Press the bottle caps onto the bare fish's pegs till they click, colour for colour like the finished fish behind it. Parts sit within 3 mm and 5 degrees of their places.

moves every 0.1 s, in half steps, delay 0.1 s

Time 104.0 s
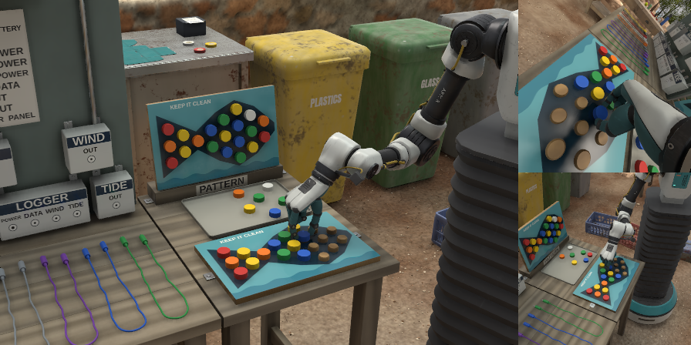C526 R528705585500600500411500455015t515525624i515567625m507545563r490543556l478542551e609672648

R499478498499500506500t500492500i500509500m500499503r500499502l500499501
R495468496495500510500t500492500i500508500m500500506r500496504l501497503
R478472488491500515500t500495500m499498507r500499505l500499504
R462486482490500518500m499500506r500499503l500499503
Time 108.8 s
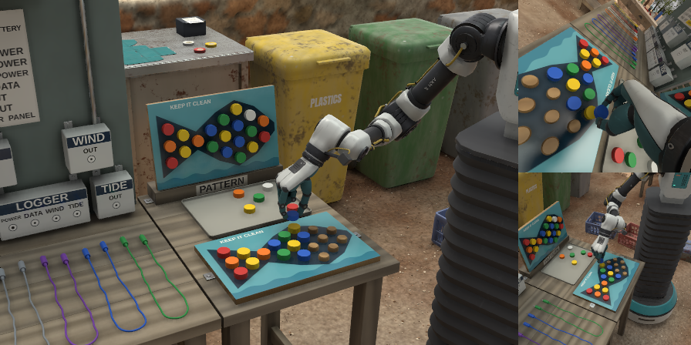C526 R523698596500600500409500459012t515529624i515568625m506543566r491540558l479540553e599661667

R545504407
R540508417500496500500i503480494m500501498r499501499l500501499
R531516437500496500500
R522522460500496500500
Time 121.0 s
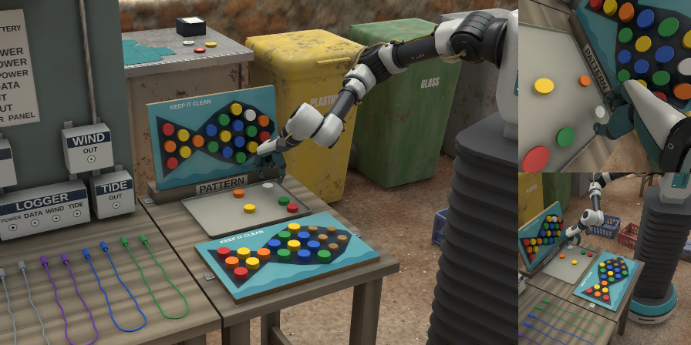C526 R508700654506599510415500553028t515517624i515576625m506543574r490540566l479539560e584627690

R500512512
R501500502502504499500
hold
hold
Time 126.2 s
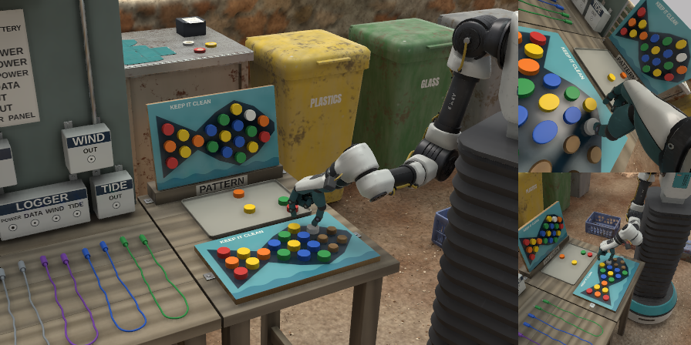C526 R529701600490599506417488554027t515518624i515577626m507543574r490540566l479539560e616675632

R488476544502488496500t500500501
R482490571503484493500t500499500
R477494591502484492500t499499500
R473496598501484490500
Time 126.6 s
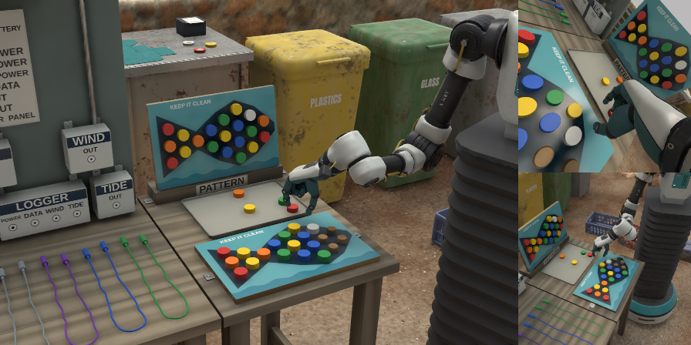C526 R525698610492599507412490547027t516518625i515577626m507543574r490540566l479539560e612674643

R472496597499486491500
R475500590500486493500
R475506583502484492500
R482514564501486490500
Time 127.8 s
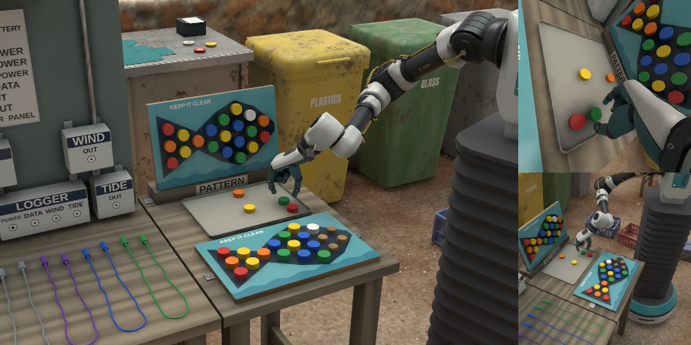C526 R518704638502600507405500531023t515520625i515574626m507543574r490540566l479539560e593640688

R501520497t500505500i500493500
R502510499t500505500i500493500
R501504497t500505500i500493500
Rt500503499i500495499
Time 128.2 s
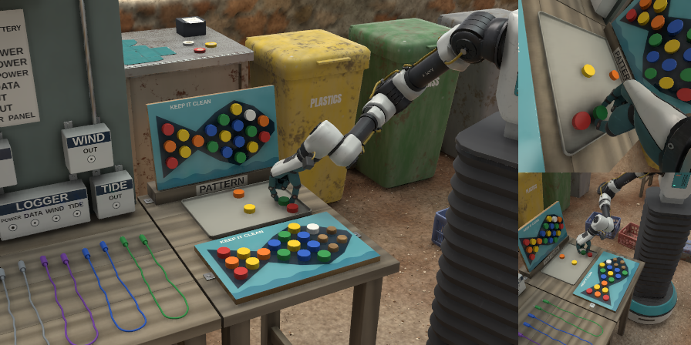C526 R518708637502600507405500531015t515525625i515567626m507543574r490540566l479539560e598648684

R501494497t501511497i502488496m500500498r500501498l500500498
R502478496t502518495i503482494m500500497r500500497l501500497
R505462492500498500500t502521493i503480493m500500497
R510456472500486500500t502522494m500500497r500500497l501501497
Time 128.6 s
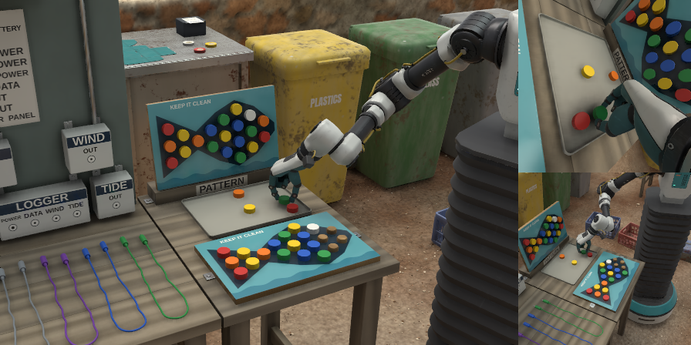C526 R518706637502600507405499531013t515526624i515565625m507543572r490540564l479539558e597647684

R521462448502470499500m500500497r500500497
R535468418500462500500t501521494m500500497l500500498
R544474398500460500500m500500497r500500497l500500498
R548484386500460500500
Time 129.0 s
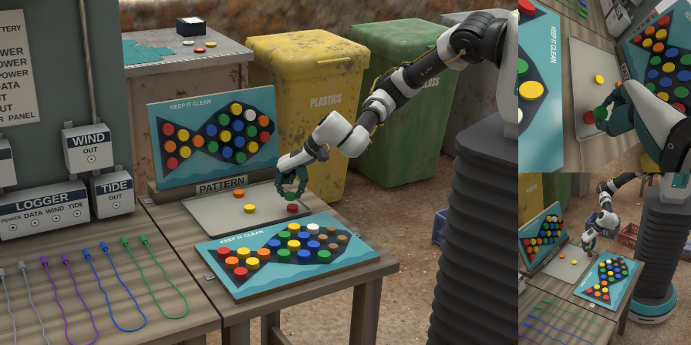C526 R523699626500600507401500512013t515526624i515565625m507544568r490540561l479540555e596646685

R548492386500460500500m500500497r500501497l500501498
R548496386500460500500
R547498389500460500500t502520494m500500497l500501498
R546502394500460500500m500501498r500501499
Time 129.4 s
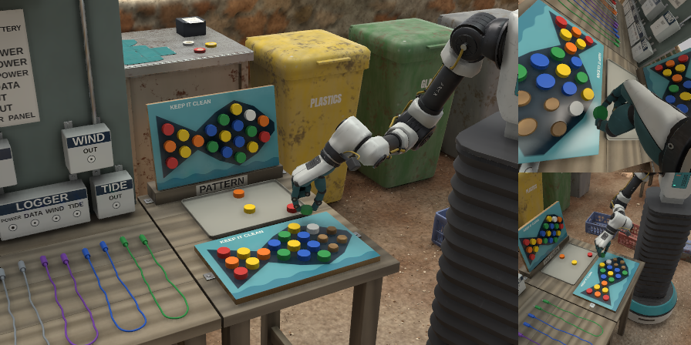C526 R532698603498600507401500485013t515526624i515565625m507544565r490541558l479540553e609667664

R543508404500460500500
R532518427500464500500
R520524454500470500500t502521494m500501499r499501499l500501499
R510518479500482500500
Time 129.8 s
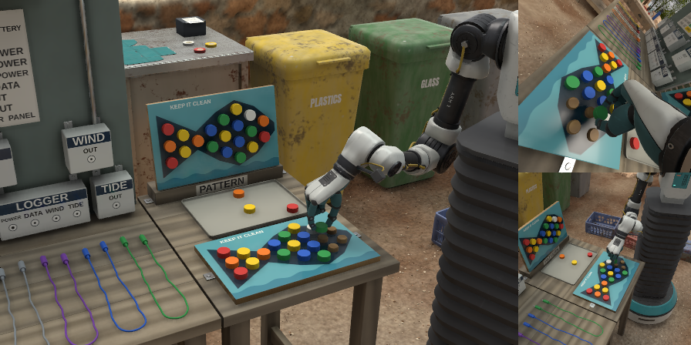C526 R539700586497600507408500460013t515526624i515565625m507545563r490542557l478541551e620675644

hold
hold
hold
hold
R502510496t501510498i502490498
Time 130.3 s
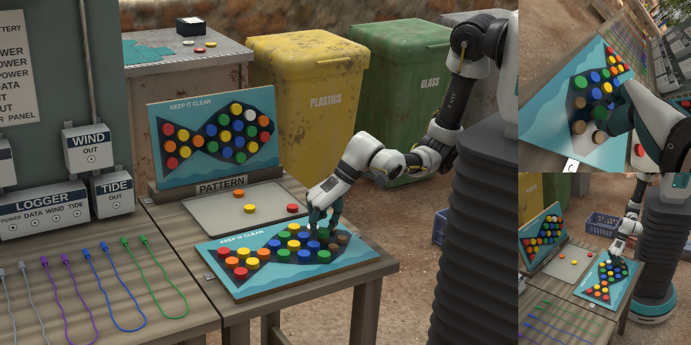C526 R540702585496600507411500455014t515526624i515565625m507545562r490542556l478542551e621676642

R502522496t499500500i500499500
Rt500498500i500502500
R502498499t500496500i500504500
R499478498495500503500t501491500i500510500m500499503r500499502l500499501
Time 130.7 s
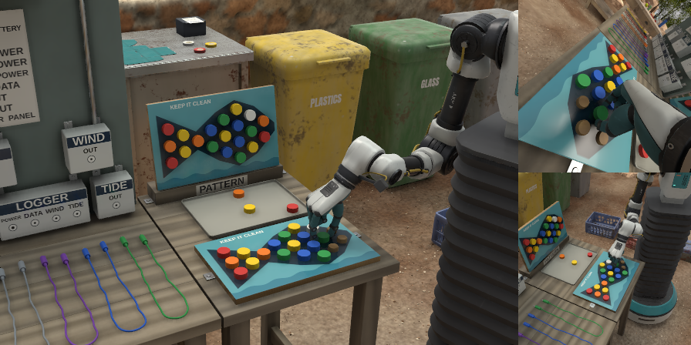C526 R540705584496600507411500455017t514524625i515567626m507545562r490542556l478542551e623676642

R493466497488498508500i500510500m500499506r501497503l501497503
R475472490482498512500t500495500i500506500r500499506l500499504
R459486484480498513500t500499500m499500506r500499504l500499503
R467508486487500509500m499500506r500500503l501500506
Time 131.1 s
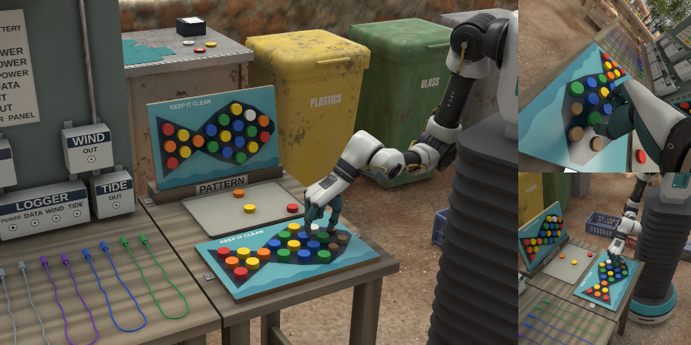C526 R536700583491600498411491455029t515517625i515577626m507544568r490540560l478540554e621675646

R486520493r500500502
R501526497m500499503r500500502
R503534501500500500500t501502500r500500502
R500534500t502502500m500500501r500500502
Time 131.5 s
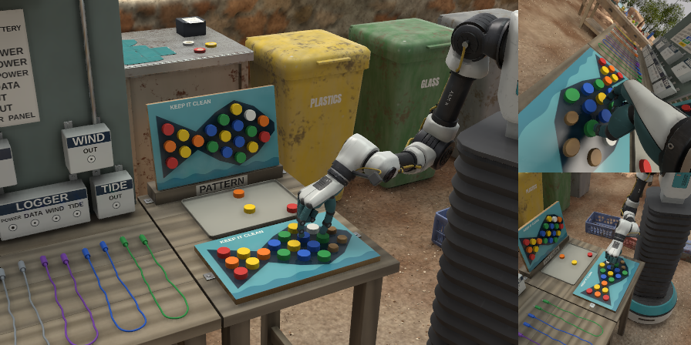C526 R533701581488599493412486455029t513516624i515577626m506544574r490540563l479540559e618674647

Rt502502501r500500502
Rt503502501
Rt503503501r500500501
hold
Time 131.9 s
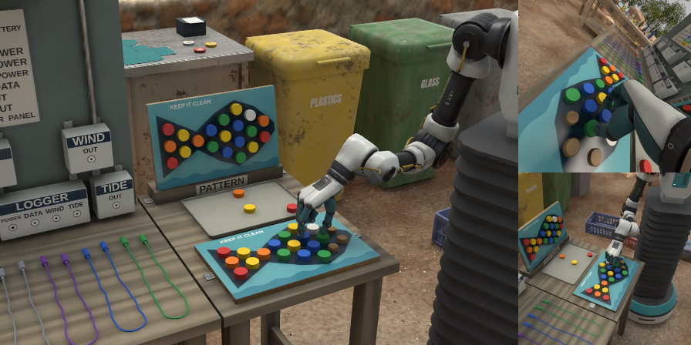C526 R533701581489599493412487455030t513515624i515577626m506544574r490540566l479540559e618674647

R501516502t504504501
R501488502
R493472507t504504501
R478472521499500503500t501502501
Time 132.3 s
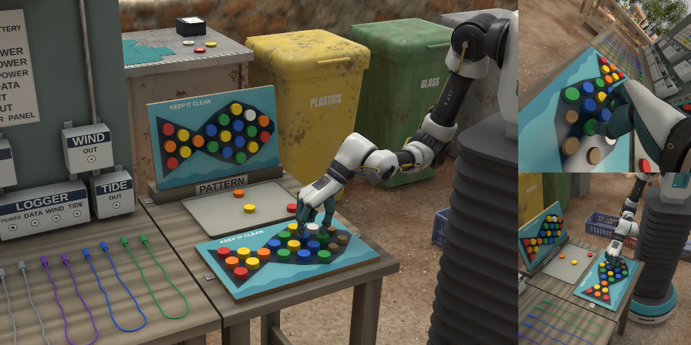C526 R533700582490599494412488455027t517518625i515577626m506544574r490540566l479540559e617674648

R465484542502500499500t498499500
R447494562502500496500
R438496573504500495500t498498499
R433498577504500495500
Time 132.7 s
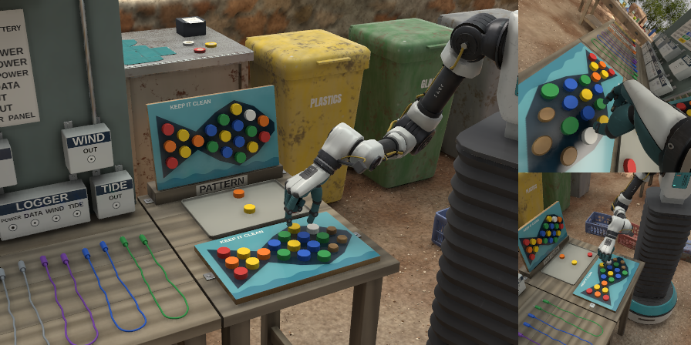C526 R524698591491599495411490455027t515518625i515577626m506544574r490540566l479540559e607668659

R432496575502500496500
R432496575502500496500
R433496574504500495500
R433496577504502495500
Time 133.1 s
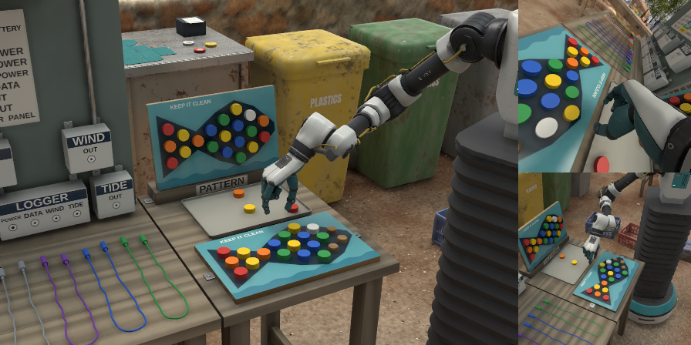C526 R511698607495600497411494454028t515517624i515577626m506544574r490540566l479540559e593651677

R435500573502502496500
R437506569502500496500
R449514557502500496500
R466520539502500496500
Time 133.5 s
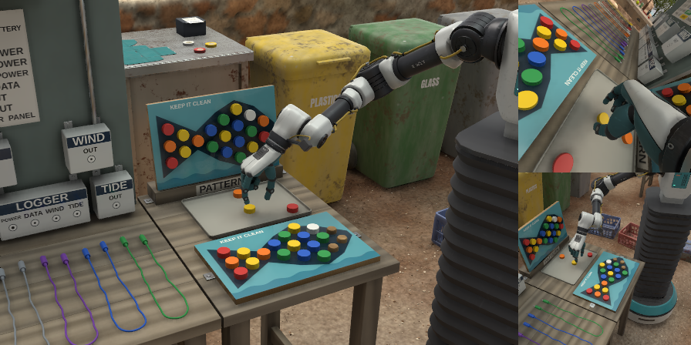C526 R498699622498600499411498455028t515517624i515577626m506544574r490540566l479540559e584637683

R482520521502500496500
R494510506
hold
hold
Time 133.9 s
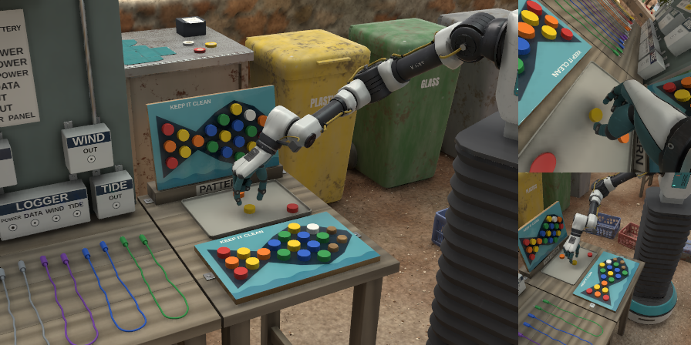C526 R494703626500600499411500455028t515517624i515577626m506544574r490540566l479540559e583638681

R502512499501500502500t500505500i500494500
R502526499
R502528499i500494500
R502520499t500504500i500493500
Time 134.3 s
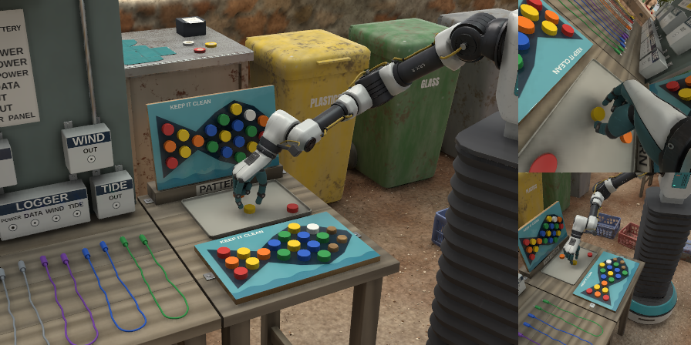C526 R494706626500600500411500455021t515521624i515572626m506544574r490540566l479540559e584641679

R502510499501500502500t500504500i500493500
Ri500493499
Rt500500499i500497499
R502492499t500507498i501491497m500500499r500500499l500500499
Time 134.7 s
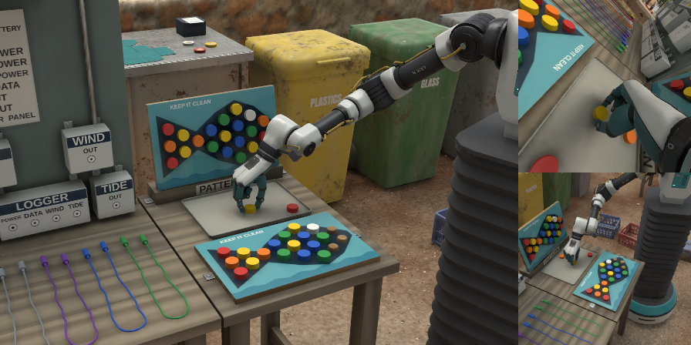C526 R494708626499600500411499455016t515523624i515567626m506544574r490540566l479540559e585644677

R503478498t501516496i502485495m500500497r500500497l500500497
R507462493t502521495i503481494
R520458480m500500497r500500497
R537460465t502517496i503485496m500500497r500500497l501500498
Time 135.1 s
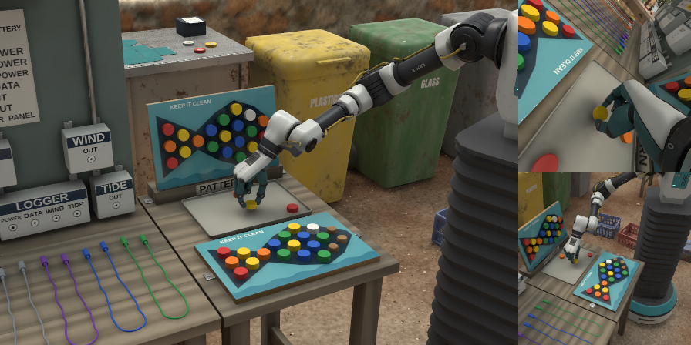C526 R495704625499600500411499455014t515525624i515565625m506544572r490540563l479540557e584642679

R557466444t501510498i501490498m500500497l501501498
R570472431t501509498i501491498m500500497r500500497l501501498
R576482422t501511498i501489497m500500497r500500497l500500498
R576492422t502513497i502486496m500500497l500500498
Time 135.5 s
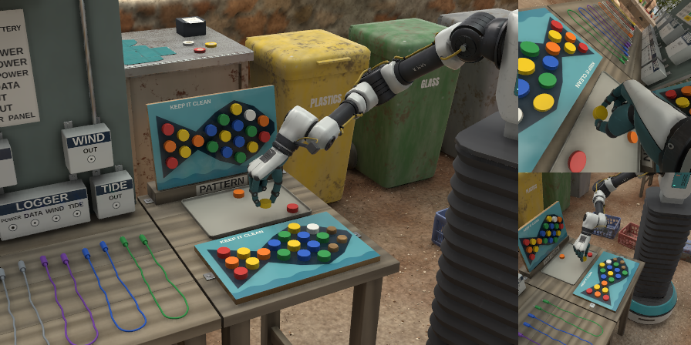C526 R506698614499600500411499455015t515525624i515566626m506544568r490540560l479540554e586641681

R578496421t502515496i502484495m500500497r500501498l500500498
R576498422t502517495i502483494m500500497l500501498
R576498422t501515496i502485495r500501498
R576498422t501513497i502487496m500501498r499501499
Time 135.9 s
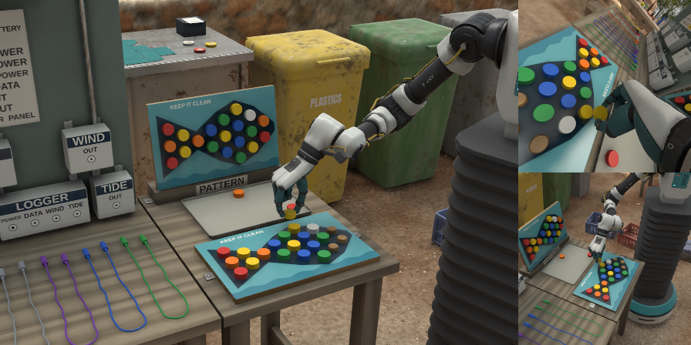C526 R521698599499600500411499455014t515525624i515565625m506544564r490541558l479541552e596657671

R578498421t500508498i501492498r499501499l500501499
R576498422
R573502425r500502499
R567508433
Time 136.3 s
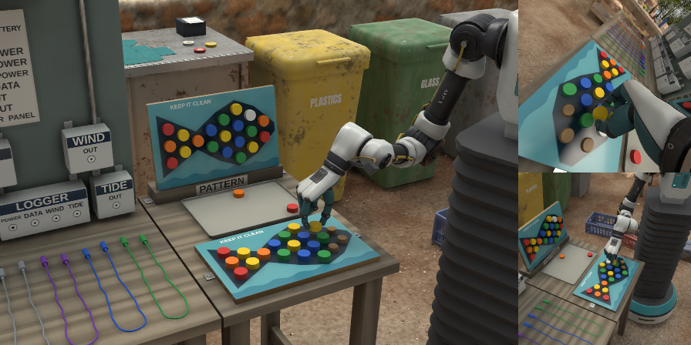C526 R536698583499600500411499455016t515524624i515565625m506545563r490542556l478542551e612672649

R550518449
R533524467
R516518485
hold
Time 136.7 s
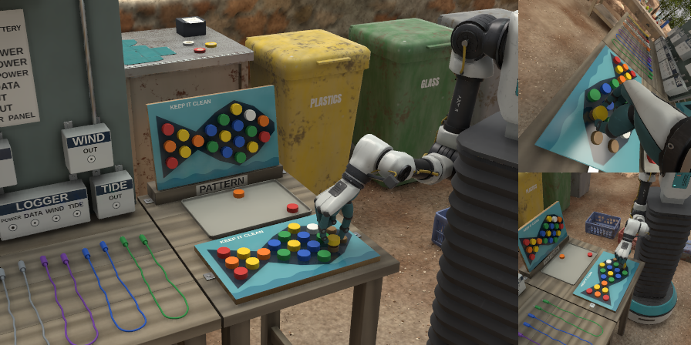C526 R545702574499600500411499455016t515524624i515565625m506545563r490543556l478542551e626677632

hold
hold
hold
R498512497502500499500t500504499i500496499
R496524498t499500500i500499500
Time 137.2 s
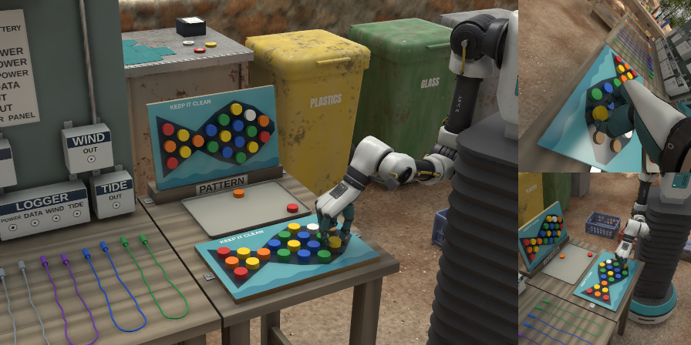C526 R545702574499600500411499455016t515524624i515565625m506545563r490543556l478542551e628677632

R496516498502500499500t500498500i500502500
R499498498t500496500i500504500
R500478496498494504500t500492500i500511500m500500502r500499502l500499501
R497468492492486510500m500499507r500497503l501497503
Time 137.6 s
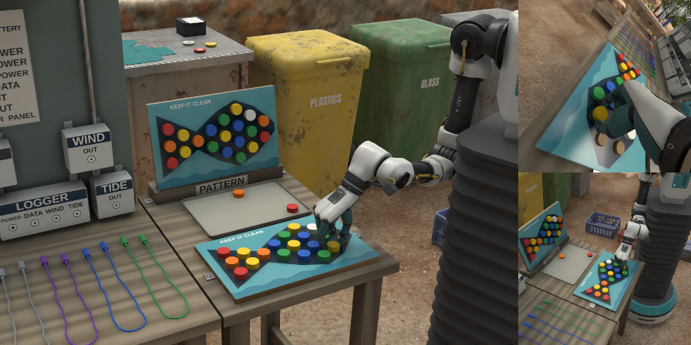C526 R544705574500600501411501455019t515522624i515567625m506545563r490543556l478542551e627677632

R482472483489476516500t500497500i500506500m500498507r500498506l500499504
R468486476486474519500m500499507r500499504l500499503
R472504482491480513500m500500505l500501504
R487518491r500500502l501499504
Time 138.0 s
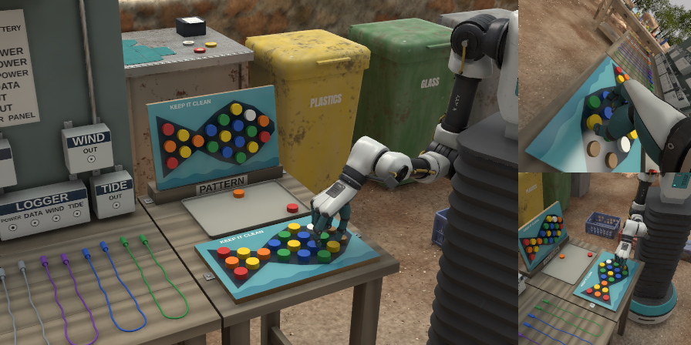C526 R541701571491599494418489443028t515516624i515576625m506543570r490541561l478540555e624677636

R501526497m500500502r500500502l501499504
R503534498t500503501r500500502
Rm500500501r500500502
R500532500t501503501r500500502
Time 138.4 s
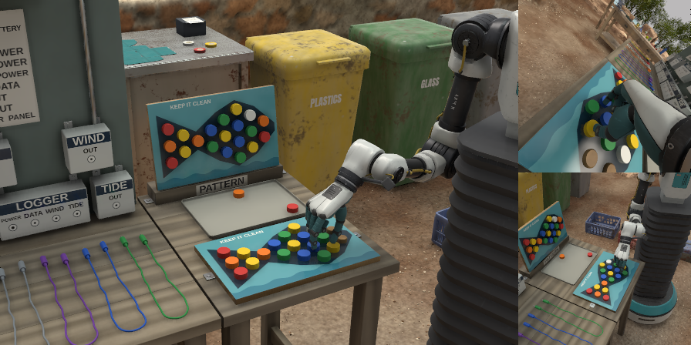C526 R539701570489599492421486440029t514515623i515576625m506543573r490541563l479539559e622676637

Rt501503501r500500502
Rt501504501
Rt501504501
R500516500
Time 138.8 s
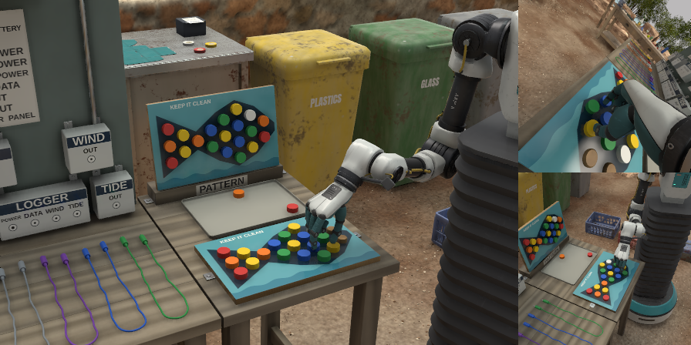C526 R539701570490599493421488440029t514515624i515576625m506543574r490540566l479539559e622676636

R500488500t502505501
R492474510498504504500
R478472529500506504500t501502500
R466486558507508503500t499498500
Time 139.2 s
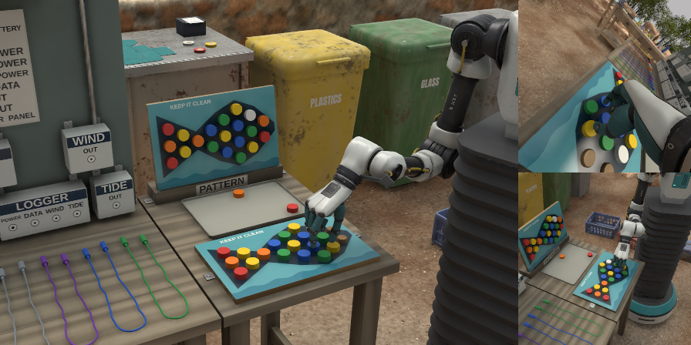C526 R538699570490599493420488441025t516519625i515576625m506543574r490540566l479539559e621676637

R449494580508508502500
R437496595508510502500
R432496598507510500500
R432498598509510499500
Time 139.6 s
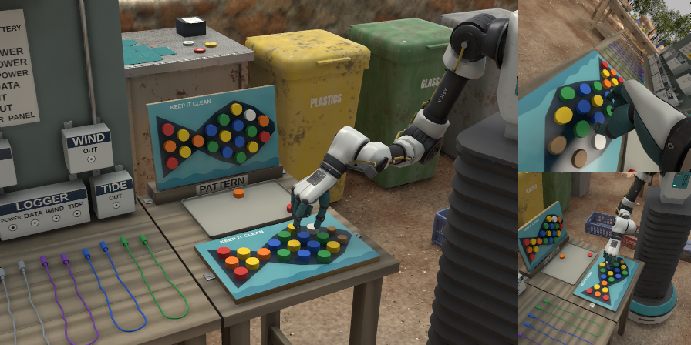C526 R528698585489599498417490445027t515518625i515576625m506543574r490540566l479539559e609670654

R432498598509510499500
R434496597509510499500
R434496597509508499500
R432496598510508501500
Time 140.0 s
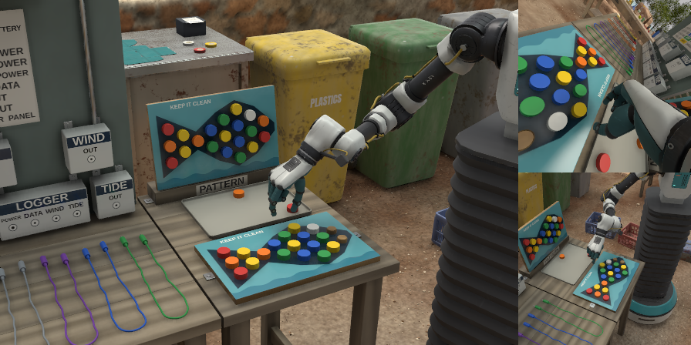C526 R515698606490599504414493450027t515518625i515576625m506543574r490540566l479539559e595654675

R431498597508508502500
R431498597508510502500
R432496598509510499500
R435500594509510499500
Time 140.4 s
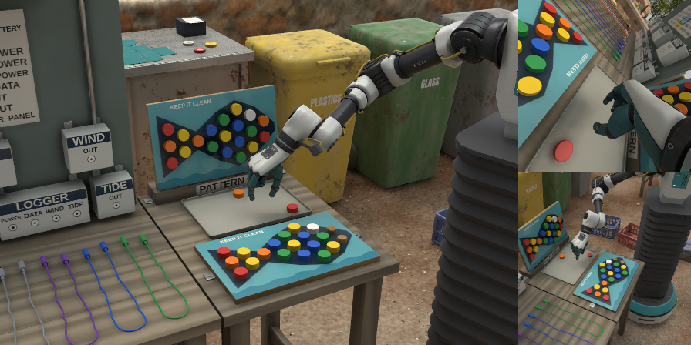C526 R501698626490599510411496455027t515518625i515576625m506543574r490540566l479539559e585634686

R437504591509510499500
R449514573508508502500
R465520553508508502500
R484522527
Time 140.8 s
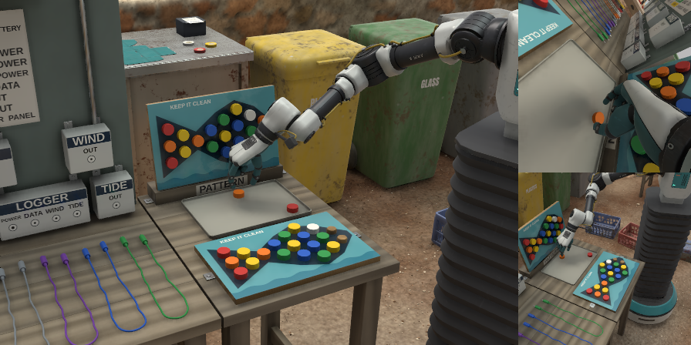C526 R488699644492598516408499461027t515518625i515576625m506543574r490540566l479539559e581628686

R497510509
R500500500503500501500
R502496499
hold
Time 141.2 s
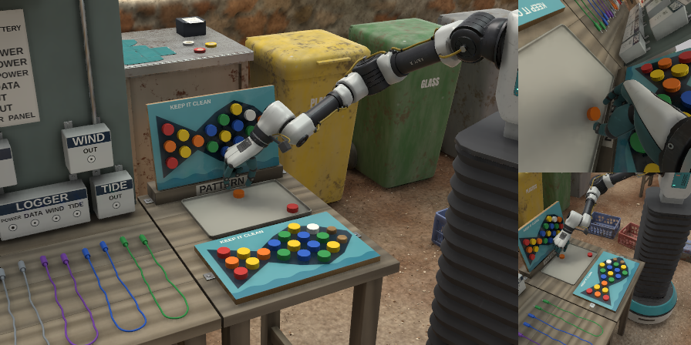C526 R486703648492598519407500463027t515518625i515576625m506543574r490540566l479539559e582633684

R503500498t500506499i500495500
R503512498
R504524500t500506500i500495500
R506526498t500504500i500495500
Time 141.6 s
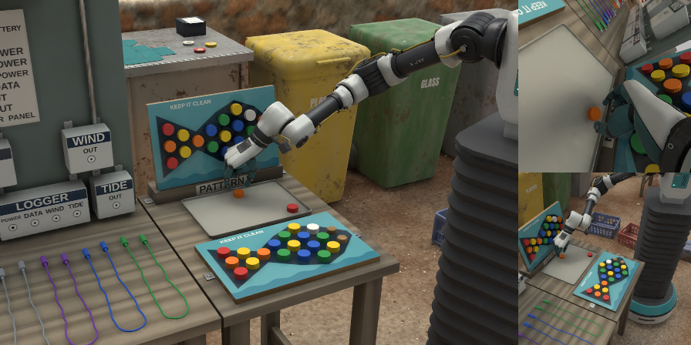C526 R486704648492598520407500463021t515522624i515573625m506543574r490540566l479539559e582635683

R503518498t500503500i500495500
R501508497t500504500i500495500
R502504499t500504500i500495500
R502498499t500503499i500496499
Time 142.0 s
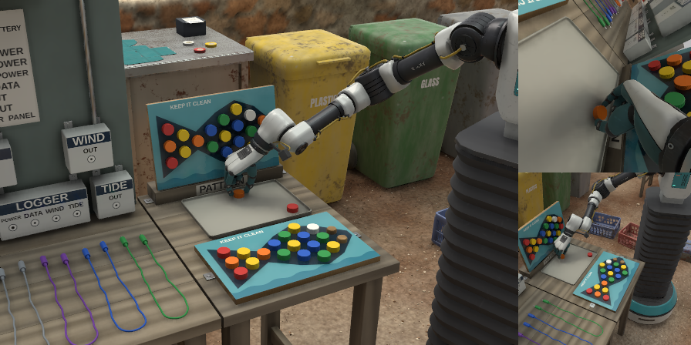C526 R486708648492598520407500463016t515525624i515568626m506543574r490540566l479539559e584640680

R503492501t501511497i502488497m500500498r500500498l500500498
R503476498t502518495i503481494m500500497r500500497
R507462493t502519494i503481494m500500497l501500497
R523456480t502520494i503480493m500500497r500500497
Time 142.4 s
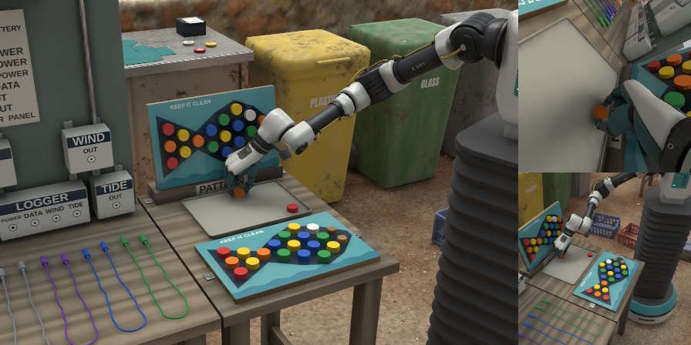C526 R486707648492598520407500463013t515527624i515566625m506544572r490540564l479539558e584639681

R544460465500498500500i503481494m500500497r500500497l501501497
R566466443500496500500m500500497
R582474428499496498500m500500497r500500497l500500498
R591482420499496498500m500500497l500500498
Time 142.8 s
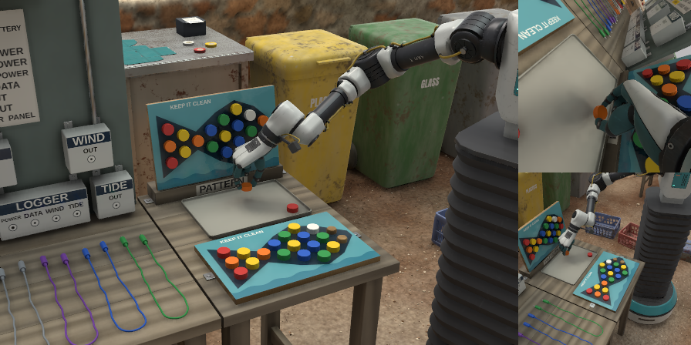C526 R494700641491598520408500462013t515527624i516566625m507544569r490540561l479540555e582628688

R593490419m500500497r500501497l500500498
R591496420500498500500
R590498418500496500500m500500497l500501498
R588498419m500501498r499501499
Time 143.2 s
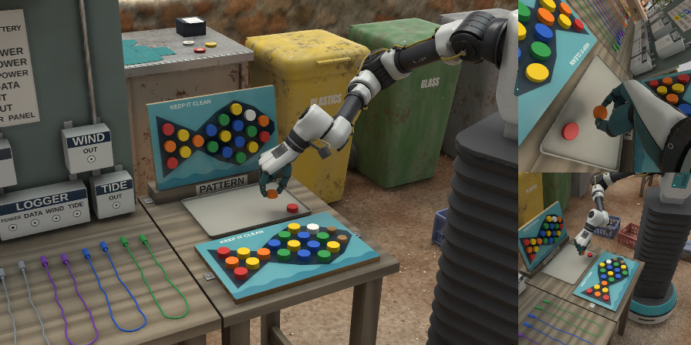C526 R512698626491598519408500460013t515527624i516566625m507544565r491541558l479540553e588635688

R590498418500496500500
R590498418
R591500420502496499500m500501499r500501499l500501500
R586504423501496497500
